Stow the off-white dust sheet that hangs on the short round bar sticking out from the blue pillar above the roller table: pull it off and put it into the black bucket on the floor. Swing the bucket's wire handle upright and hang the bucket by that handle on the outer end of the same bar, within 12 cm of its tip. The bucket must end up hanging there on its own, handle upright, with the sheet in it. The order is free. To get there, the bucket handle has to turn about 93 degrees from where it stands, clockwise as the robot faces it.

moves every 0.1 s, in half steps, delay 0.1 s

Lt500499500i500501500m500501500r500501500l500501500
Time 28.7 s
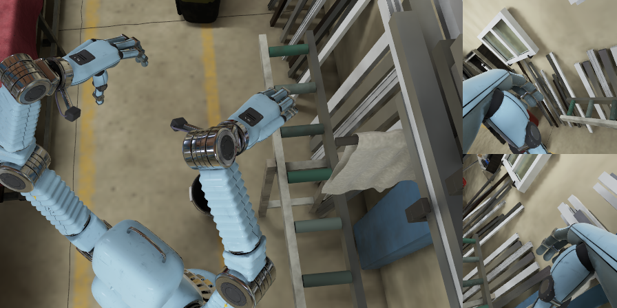C568 R508713357500600500564500577108t516523626i525655627m507655627r489656622l472656603e500722278 L431713386500600500436500423108t516477626i525345627m506345627r489344622l472344603e375732341

R485494497503494500500 L501514504500500490500t500492502i500510500m500510500r500510500l500507503
R460484493507486502500 L500538513499498476500t500492502i500510500
R441478492508482504500 L497554520499498466500t500496500i500505500m500505500r500505500
R435478494508480504500 L497558520499500463500t500498500i500502500m500502500r500502500l500501500
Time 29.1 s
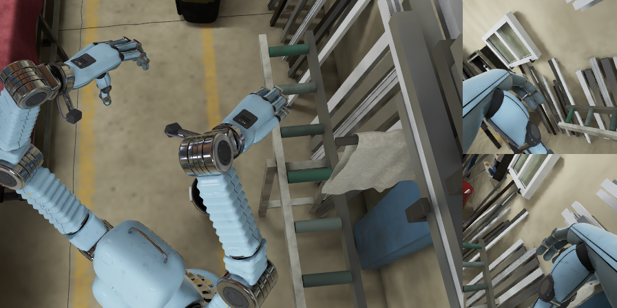C568 R500710356498600504557498582108t516523626i525655627m507655627r489656622l472656603e500721276 L432720388516599500438510422099t516470628i525354627m506354627r489353622l472351606e362742347

R438478495510480503500 L503560520499502463500t500499501i500501500
R446478491511480504500 L511562521498502464500t500497499
R449478489509480506500 L517564519496502465500t500497501i500501500
R446478489509480506500 L517568519495502464500t500499500
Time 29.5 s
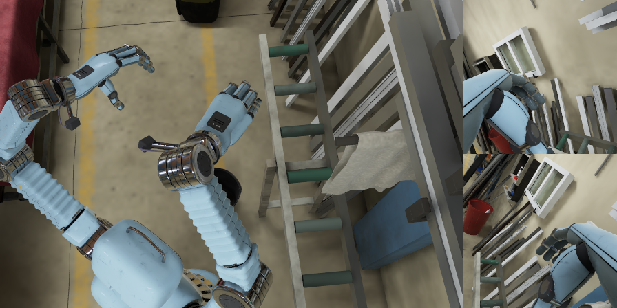C568 R487705355495599511543493590108t516523626i525655627m507655627r489656622l472656603e499720274 L435734393542591499442526422096t516467628i525355627m506355627r489354622l472352606e349763358

R441478492508480504500 L519570521495504464500t500499499
R440478493510480503500 L521572524495504464500t500498498
R441478492511480504500 L531574524493506465500i500499500
R446478491509480506500 L540576520494508466500t500500499e490602510
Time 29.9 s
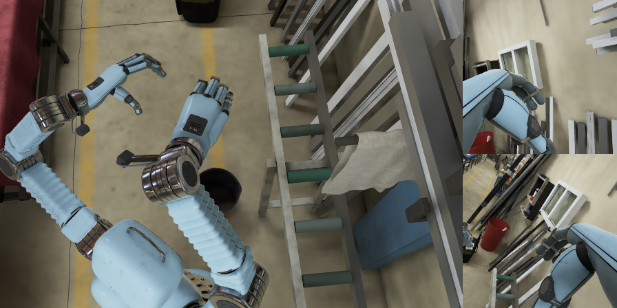C568 R473700354490598517529487595108t516523626i525655627m507655627r489656622l472656603e497719273 L442749398566575494449538423095t516467627i525356627m506355627r489354622l472352606e345789366

R447480490508480504500 L549578518493508468500
R444478490509480506500 L558580516490510467500
R443478491511480504500 L568576513488510471500
R444480493510480503500 L576570510488510474500
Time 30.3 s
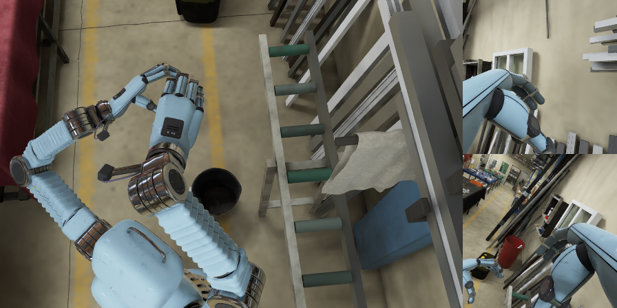C568 R460695352484596522515481597108t516523626i525655627m507655627r489656622l472656603e496718273 L455766401581556484454545423096t516467626i525355627m506355627r489354622l472352606e344807366

R444480493508478504500 L584562501485512477500
R447478493509480506500 L589552495484510479500
R447478493509480506500 L593542489484508482500e571554549
R444478493509480506500 L595534483483508485500e596570553
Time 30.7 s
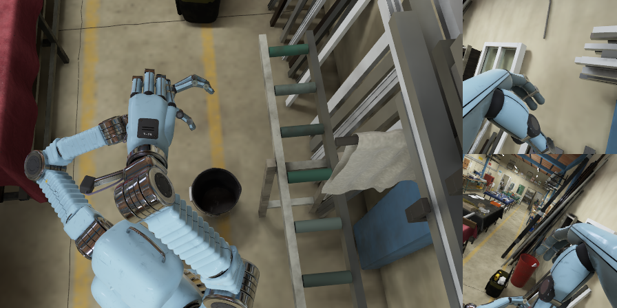C568 R447691351478594525499474597108t516523626i525655627m507655627r489656622l472656603e493718274 L475777399587539471455543422096t516467626i525355627m506355627r489354622l472352606e355817374

R442480494511480504500 L597526476483508488500e609572547
R443478491511480504500 L598518470481506489500e619568537
R444478490508480504500 L596512464480504490500e623562526
R444478490509480506500 L594508461481504492500e628554515
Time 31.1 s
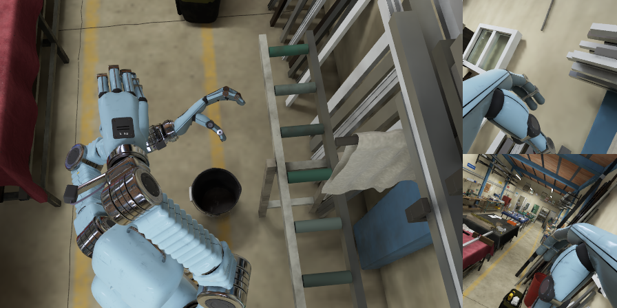C568 R434686350471592527485468593108t516523626i525655627m507655627r489656622l472656603e489717276 L497781391588525460453536419096t516467626i525355627m506355627r489354622l472352606e381832382

R450482493510482503500 L592504459481504492500e629546504
R459484496508486504500 L593500457480502490500e630540491
R475490497505490504500 L592496452480500490500e630534479
R490496497 L591494448480498490500e627526468
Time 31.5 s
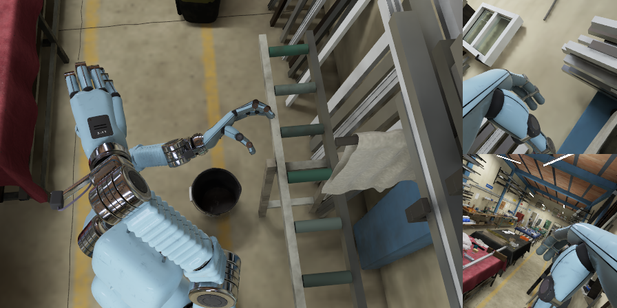C568 R424682349466590529476462589108t516523626i525655627m507655627r489656622l472656603e486718278 L517780381588512455454528416096t516467626i525355627m506355627r489354622l472352606e409842380

L590492446478498491500e624518461
L586490444477498490500e619516449
L585488443479498489500e614512438
L582486440479496489500e597496446
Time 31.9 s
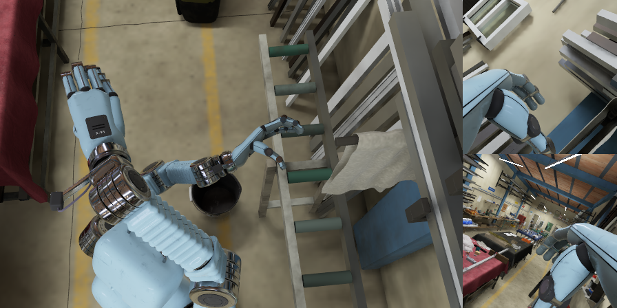C568 R424682349466589529476462589108t516523626i525655627m507655627r489656622l472656603e486718278 L537777368589497455456517412096t516467626i525355627m506355627r489354622l472352606e436845369

L573486444480496490500e572476470
L559488455484496489500e551468488
L536494475490498493500e530476497
L512496493e511488501
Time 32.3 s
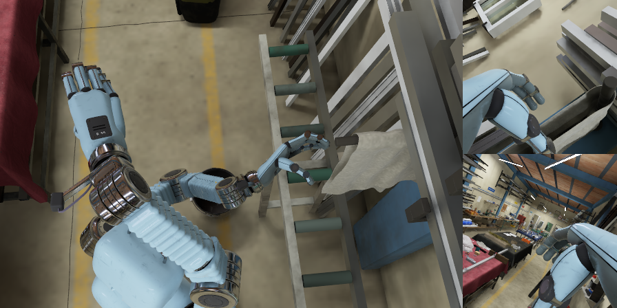C568 R425682349466589529476462589108t516523626i525655627m507655627r489656622l472656603e486718278 L550774358590485458459509409096t516467626i525355627m506355627r489354622l472352606e448840364

hold
hold
R500500497 L503500500t500499500i500501500m500501500r500501500l500501500
L530502502t500495501i500505500m500505500r500505500l500505500e509476511
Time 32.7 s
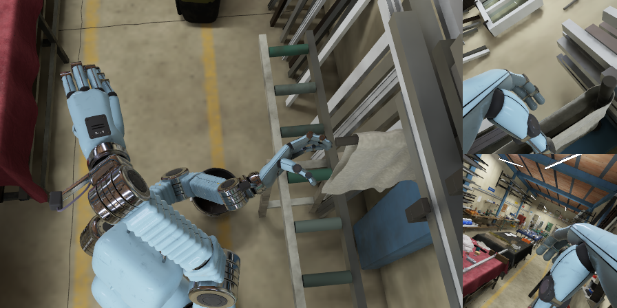C568 R424682349466589529476462589108t516523626i525655627m507655627r489656622l472656603e486718278 L550774358590485458459509409096t516467626i525355627m506355627r489355622l472352606e449839365

L557500509e519462511
L568500513t500495500i500505500m500505500r500505500l500505500e530466497
L568500513t500496500i500505500m500505500r500505500l500505500e535472486
L567502509498498501500t500496500i500505500m500505500r500505500l500505500e537472482
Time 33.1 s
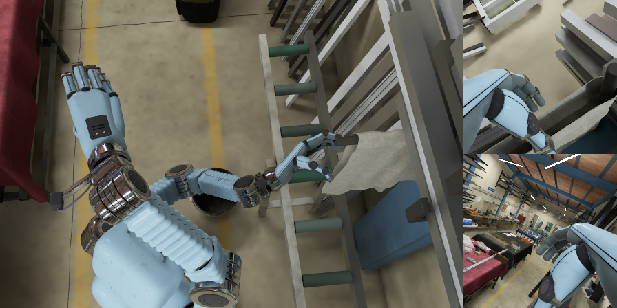C568 R424682349466589529476462589108t516523626i525655627m507655627r489656622l472656603e486718278 L565774360589485458459509409082t516460627i525362627m506362627r489361622l472359607e454832365

L564500509t500495500i500505500m500505500r500505500l500504500e537472479
L552500508t500495500i500505500m500505500r500505500l500504500
L538500506t500495500i500505500m500505500r500505500l500504500
L526500505t499495500i500505500m500505500r500505500l500504500
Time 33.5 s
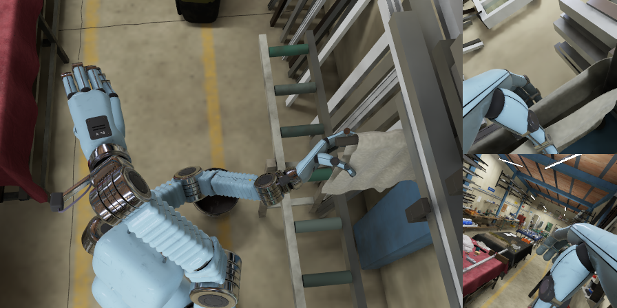C568 R424682349466589529476462589108t516523626i525655627m507655627r489656622l472656603e486718278 L577774362590485458459508409069t517453628i525368627m506368627r489368622l472366607e461827361

L518500504t499495500i500505500m500505500r500505500l500504500
Lt500495500i500505500m500505500r500505500l500504500
L500500500501500502500t500495500i500505500m500505500r500505500l500504500
Lt500495500i500505500m500505500r500505500l500504500
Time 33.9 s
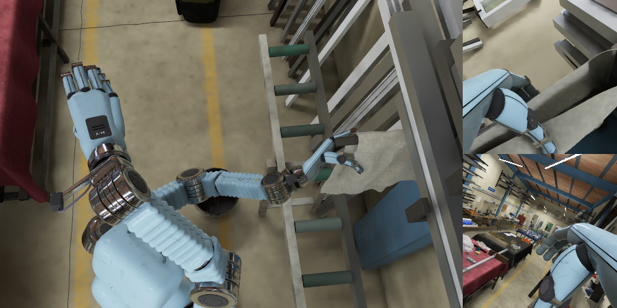C568 R424682349466589529476462589108t516523626i525655627m507655627r489656622l472656603e486718278 L579774362590486459459508409057t516447628i525375627m506374627r489374622l472371607e462826360

Lt500495500i500505500m500505500r500505500l500504500
Lt500495499i500505500m500505500r500505500l500504500
Li500505500m500505500r500505500l500504500
Lt500496499i500505500m500505500r500505500l500504500
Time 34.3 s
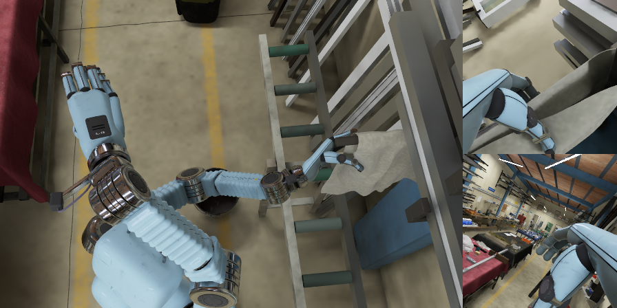C568 R424682349466589529476462589108t516523626i525655627m507655627r489656622l472656603e486718278 L579774362590486459459508409043t516441627i525381627m506381627r489380622l472376607e462826360

Lt500495499i500505500m500505500r500505500l500504500
Lt500495499i500505500m500505500r500505500l500504500
Lt500495499i500505500m500505500r500505500l500505500
Lt500495502i500505500m500505500r500505500l500505500
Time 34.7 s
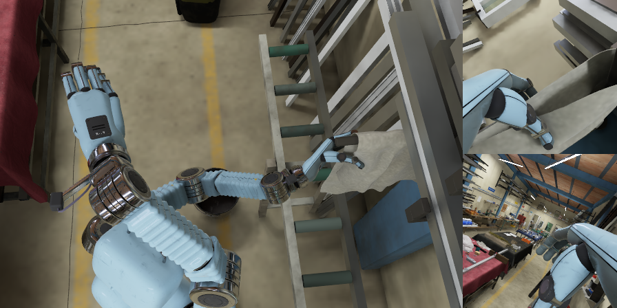C568 R424682349466589529476462589108t516523626i525655627m507655627r489656622l472656603e486718278 L579774362590486459459508409030t517433626i525387627m506387627r489387622l472381606e462826360

Lt500495500i500505500m500505500r500505500l500505500
Lt500494499i500505500m500505500r500505500l500505500
Li500505500m500505500r500505500l500505500
Li500505500m500505500r500505500l500505500
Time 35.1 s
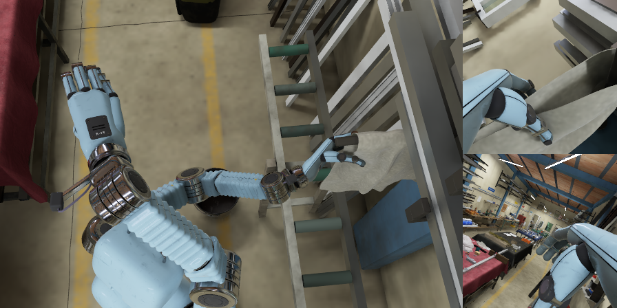C568 R424682349466589529476462589108t516523626i525655627m507655627r489656622l472656603e486718278 L579774362590486459459508409017t517427626i525394627m506393627r489393622l472388606e462826360

Li500505500m500505500r500505500l500505500
Li500505500m500505500r500505500l500505500
Li500505500m500505500r500505500l500505500
Lt499496500i500505500m500505500r500505500l500505500
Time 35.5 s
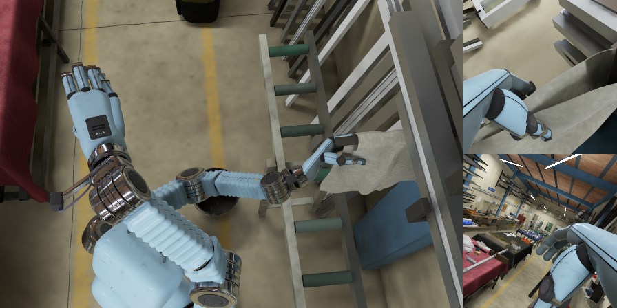C568 R424682349466589529476462589108t516523626i525655627m507655627r489656622l472656603e486718278 L579774362590486459459508409009t517425626i525400627m506400627r489399622l472394606e462826360

Li500505500m500505500r500505500l501505500
Lt500497500i500505500m500505500r500505500l501506500
Lt500502500i500505500m500505500r500505500l500505500
Lt500494498i500505500m500505500r500505500l500505500
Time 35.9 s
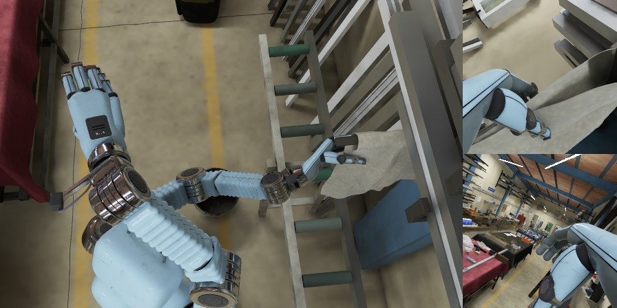C568 R424682349466589529476462589108t516523626i525655627m507655627r489656622l472656603e486718278 L579774362590486459459508409001t516423627i525405628m506405628r489406622l473401606e462826360

Lt500494499i500505500m500505500r500504500l500505500
Lt500496499i500501499m500500499l500505500
Lt501490496i498506497m500504498
Lt502481493i497511496m500507497
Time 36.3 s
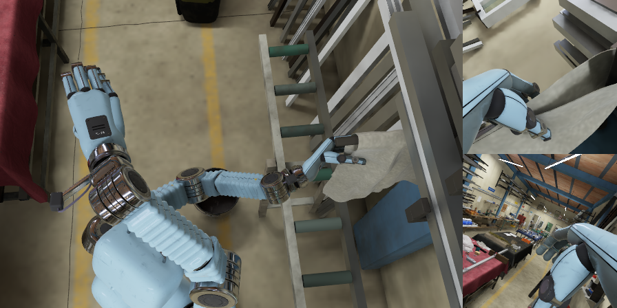C568 R424682349466589529476462589108t516523626i525655627m507655627r489656622l472656603e486718278 L579774362590486459459508409000t516422627i525407627m506406627r489410622l472407607e462826360

Lt502477490i496514495m499509497
hold
Lt503477489i497517494m499511496
Lt504476490
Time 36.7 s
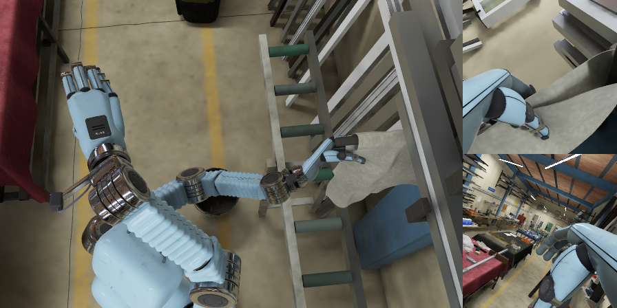C568 R424682349466589529476462589108t516523626i525655627m507655627r489656622l472656603e486718278 L579774362590486459459508409000t514421625i520406628m506407628r489410622l472408607e462826360

hold
Lt504476491
hold
hold
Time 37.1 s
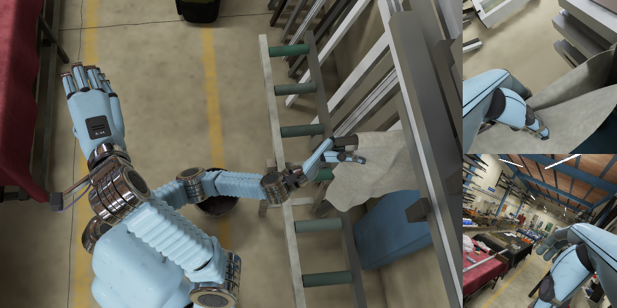C568 R424682349466589529476462589108t516523626i525655627m507655627r489656622l472656603e486718278 L579774362590486459459508409000t514421626i519406628m506407628r489410622l472408607e462826360

hold
hold
hold
hold
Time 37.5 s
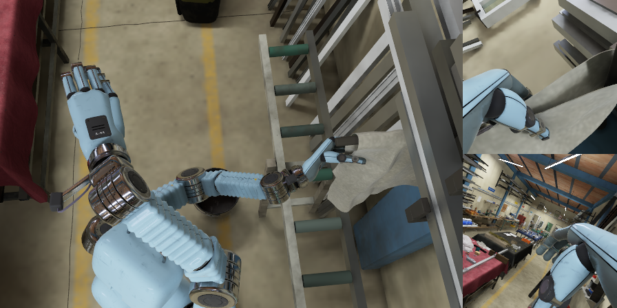C568 R424682349466589529476462589108t516523626i525655627m507655627r489656622l472656603e486718278 L579774362590486458459508409000t514421626i519406628m506407628r489410622l472408607e462826360

hold
hold
hold
hold
